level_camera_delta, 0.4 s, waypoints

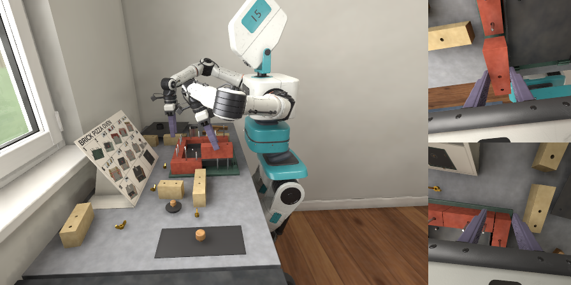R -233 411 1181, 0 100 0, -2 0 100, 59. L -6 382 922, 34 94 1, -2 0 100, 44. Base. Camera 521, -1 37 93, 100 3 0

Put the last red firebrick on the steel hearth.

R500500500 L501554500500500500490
